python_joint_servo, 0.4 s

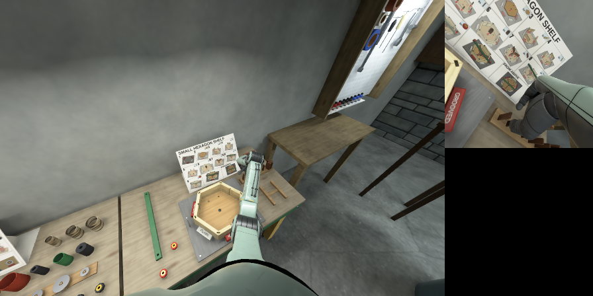R joints -13 32 71 14 -72 -45, 740 204 112, 12 -18 -98, 60 80 -7, 13, tips 19 34 148, 20 79 150, 8 52 89, -13 48 80. Torso joints 755. Base. Head 28 42. Camera 105 39 902, 66 34 -67, 46 -89 0
arm.servo_j([-0.232, 0.562, 1.247, 0.237, -1.252, -0.784])
arm.gripper.move(0.013)
arm.move_thumb(0.019, 0.034, 0.148)
arm.move_index(0.020, 0.079, 0.150)
arm.move_middle(0.008, 0.052, 0.089)
arm.move_ring(-0.013, 0.048, 0.080)
torso.move(0.755)
base.move(0.000, 0.000, 0.000)
head.move(0.482, 0.733)

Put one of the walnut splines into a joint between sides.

arm.servo_j([-0.232, 0.561, 1.239, 0.238, -1.243, -0.786])
arm.gripper.move(0.012)
arm.move_thumb(0.020, 0.034, 0.148)
arm.move_index(0.020, 0.078, 0.150)
arm.move_middle(0.008, 0.053, 0.090)
